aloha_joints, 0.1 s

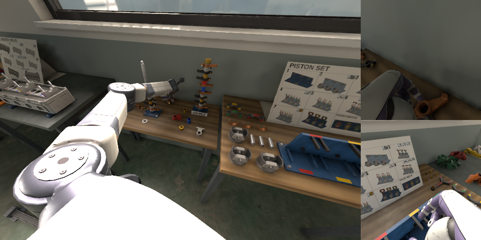R joints 82 67 -59 115 60 -83 94, 579 -302 324, 32 38 -86, 77 -64 0, 22, tips 15 21 125, 15 73 126, 7 44 74, -10 40 66, -21 39 60. L joints 75 47 -94 51 50 -59 106, 697 546 18, 25 -5 -97, -20 -98 0, 13, tips 15 -27 124, 15 -65 125, 7 -44 69, -10 -40 62, -21 -40 56. Torso joints 590. Base. Head 35 46. Camera 116 46 582, 57 40 -72, 57 -82 0
[1.304, 0.816, -1.645, 0.889, 0.872, -1.037, 1.849, 0.13, 0.015, -0.027, 0.124, 0.015, -0.065, 0.125, 0.007, -0.044, 0.069, -0.010, -0.040, 0.062, -0.021, -0.040, 0.056, 1.431, 1.164, -1.032, 2.016, 1.055, -1.457, 1.641, 0.23, 0.015, 0.021, 0.125, 0.015, 0.073, 0.126, 0.007, 0.044, 0.074, -0.010, 0.040, 0.066, -0.021, 0.039, 0.060, 0.590, 0.000, 0.000, 0.000, 0.611, 0.803]

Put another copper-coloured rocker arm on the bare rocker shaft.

[1.324, 0.833, -1.637, 0.919, 0.870, -1.063, 1.843, 0.00, 0.017, -0.045, 0.119, 0.018, -0.046, 0.119, 0.007, -0.044, 0.066, -0.010, -0.040, 0.059, -0.021, -0.040, 0.054, 1.431, 1.165, -1.032, 2.017, 1.055, -1.457, 1.642, 0.23, 0.015, 0.021, 0.125, 0.015, 0.072, 0.126, 0.007, 0.044, 0.074, -0.010, 0.040, 0.066, -0.022, 0.039, 0.060, 0.590, 0.000, 0.000, 0.000, 0.610, 0.803]
